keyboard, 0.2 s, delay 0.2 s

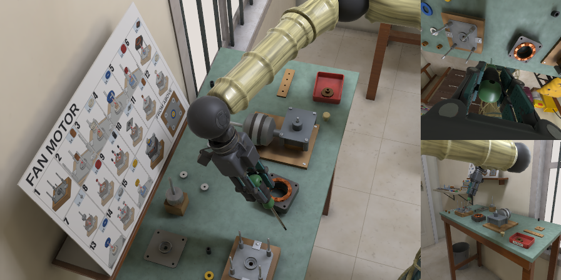R 3 1080 652, 39 90 -19, 44 0 90, 31. Camera 1278, -8 80 59, 100 9 0

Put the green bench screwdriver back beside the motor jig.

> a7 f21 w2 i1 j2 x11
